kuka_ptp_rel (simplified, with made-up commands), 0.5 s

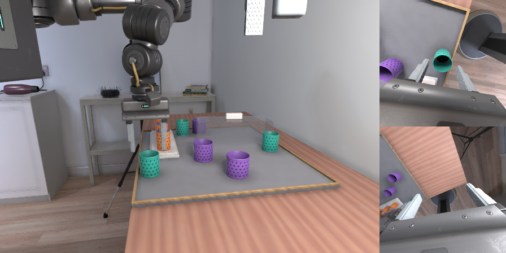R joints 124 11 -118 82 -75 36 158, 574 -136 1134, 0 0 -100, 0 -100 0, 110. L joints 96 23 -117 131 -67 -12 116, 376 178 887, 1 0 -100, -98 -22 0, 66. Torso joints 754. Camera 517 -375 1094, -6 96 -27, 100 6 -1

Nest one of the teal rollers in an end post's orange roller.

R: PTP_REL {A1 0.04, A2 0.06, A3 0.07, A4 0.16, A5 0.00, A6 -0.05, A7 0.10}
L: PTP_REL {A1 -4.56, A2 -0.09, A3 -1.42, A4 -3.30, A5 0.91, A6 -4.02, A7 -3.17}
